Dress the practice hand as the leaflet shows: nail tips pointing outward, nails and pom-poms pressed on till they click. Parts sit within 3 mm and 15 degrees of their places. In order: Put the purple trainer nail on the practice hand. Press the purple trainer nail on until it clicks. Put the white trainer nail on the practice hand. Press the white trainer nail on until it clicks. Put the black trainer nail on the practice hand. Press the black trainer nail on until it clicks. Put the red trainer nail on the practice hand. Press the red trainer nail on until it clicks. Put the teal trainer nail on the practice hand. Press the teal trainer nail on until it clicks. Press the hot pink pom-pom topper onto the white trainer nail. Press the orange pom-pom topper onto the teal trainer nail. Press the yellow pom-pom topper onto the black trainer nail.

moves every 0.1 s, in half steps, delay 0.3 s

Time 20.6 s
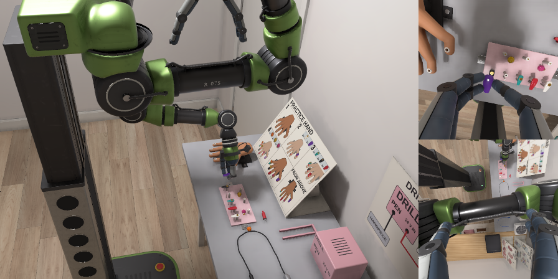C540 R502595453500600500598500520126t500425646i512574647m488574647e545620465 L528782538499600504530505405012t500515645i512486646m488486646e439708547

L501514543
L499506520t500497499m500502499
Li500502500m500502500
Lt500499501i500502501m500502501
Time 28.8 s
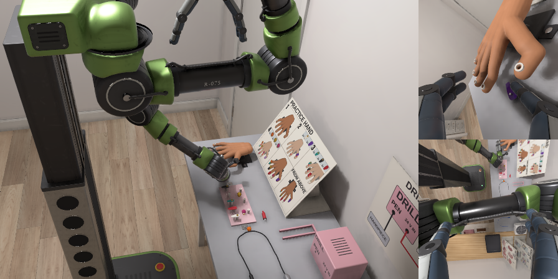C540 R502595453500600500598500520126t500425646i512574647m488574647e545620465 L519794566493539592548582469077t500548646i512454647m488454647e448707541

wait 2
L497496500
L496494502500498500500
L496494505502490504500
L495494506502480507500
L494496508501472511500
L494496508501468511500
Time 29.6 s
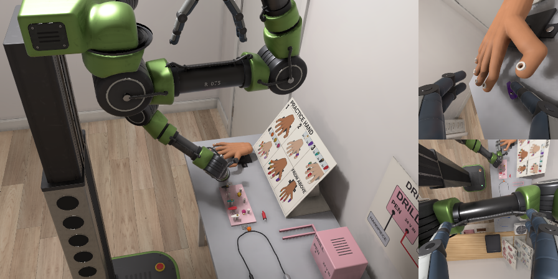C540 R502595453500600500598500520126t500425646i512574647m488574647e545620465 L519793567491538592548583470077t500548646i512454647m488454647e448707541

L492498509501466514500
L491498508501466514500
L487496500499474510500
L484496492498484506500
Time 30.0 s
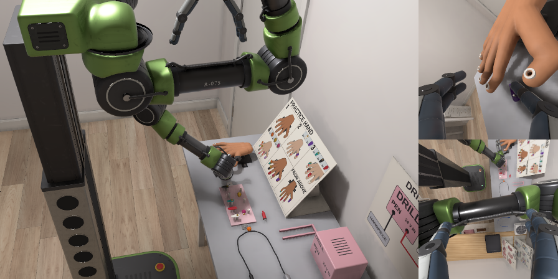C540 R502595453500600500598500520126t500425646i512574647m488574647e545620465 L517793568472536589546586479077t500548646i512454647m488454647e458705539

L480496486497492503500
L479498485497494503500
L477498484497494503500
L480498483497494503500
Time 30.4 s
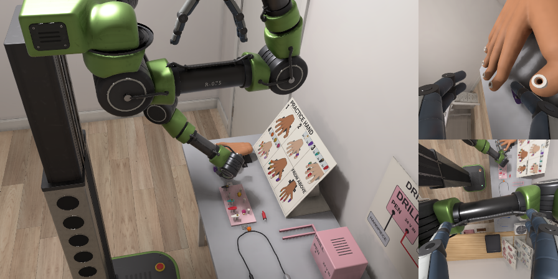C540 R502595453500600500598500520126t500425646i512574647m488574647e545620465 L515793568460535585544588484077t500548646i512454647m488454647e464703539

L482498485497494503500
L482498485499494504500
L480498483499494504500
L480498483497494503500
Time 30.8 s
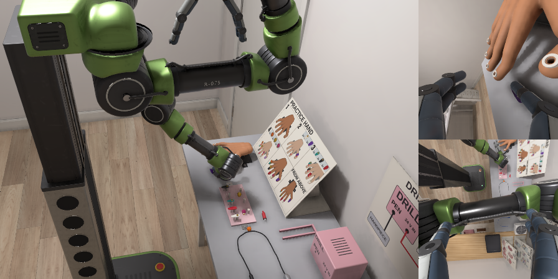C540 R502595453500600500598500520126t500425646i512574647m488574647e545620465 L512793565457535583543589485077t500548646i512454647m488454647e463703538

L479498485497492503500
L479498485497492503500
L479498485497494503500
L482498485497494503500
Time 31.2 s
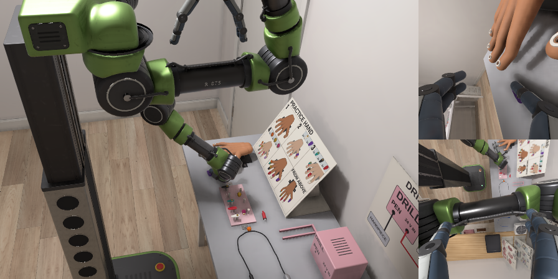C540 R502595453500600500598500520126t500425646i512574647m488574647e545620465 L508793562453535581541590485077t500548646i512454647m488454647e462703538

L485498490
hold
L496500499
hold
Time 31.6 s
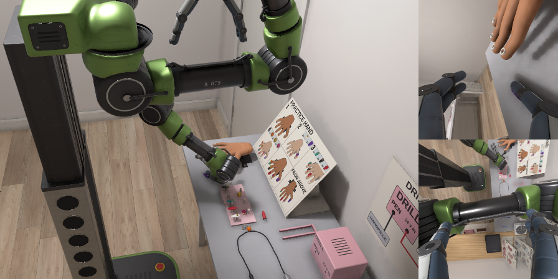C540 R502595453500600500598500520126t500425646i512574647m488574647e545620465 L505792559449535578540590485077t500548646i512454647m488454647e461704538

hold
hold
hold
hold
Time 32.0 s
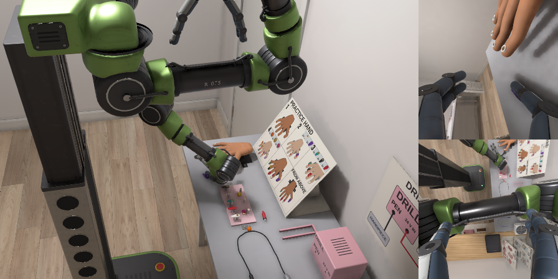C540 R502595453500600500598500520126t500425646i512574647m488574647e545620465 L505793559449535578540590486077t500548646i512454647m488454647e461704537

hold
hold
L500488500t500497500i500503500m500503500
L503482500497502500500t500489500i500511500m500511500
L503482500493510502500t500488500i500512500m500511500
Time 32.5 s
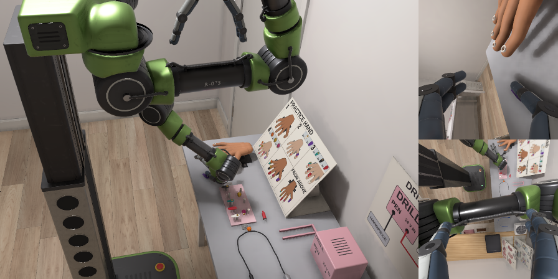C540 R502595453500600500598500520126t500425646i512574647m488574647e545620465 L505793559449535578540590486077t500548646i512454647m488454647e461704537

L500488500486518504500t500488500i500512500m500512500
L497492500479524506500t500488500i500512500m500512500
L498494499474530507500t500488500i500512500m500512500
L497496497472532508500t500487500i500513500m500513500
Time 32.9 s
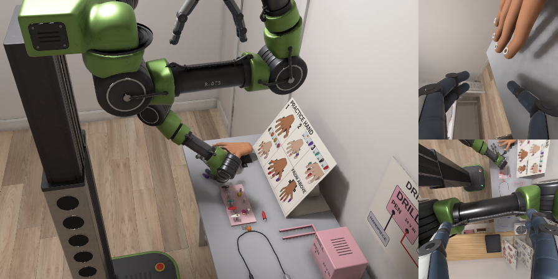C540 R502595453500600500598500520126t500425646i512574647m488574647e545620465 L505790558450537578540590483061t500540646i512462647m488461647e458705538

L497496497470534508500t500495499i500504499m500504499
L497496497470534508500t500486496i500511497m500511497
L498496499470534508500t500496499i500503499m500503499
L498496499472532508500t500488496i500510497m500510497
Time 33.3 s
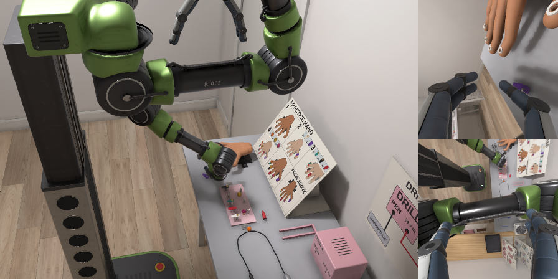C540 R502595453500600500598500520126t500425646i512574647m488574647e545620465 L506790558462546580532588464033t500526646i512475647m488475647e448707541

L497498497472532508500t500504502i500499501m500499501
L497498497471532507500t500496500i500503500m500503500
L498498499471534507500t500506503i500496502m500496502
L498498499470534508500
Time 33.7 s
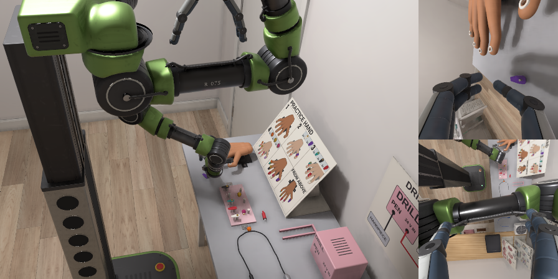C540 R502595453500600500598500520126t500425646i512574647m488574647e545620465 L506790558475559577517580443016t500516643i512483645m488482645e439708544

L498500499471534510500t500505501
L498502499471532510500
L498502499471532507500
L498502499471532507500
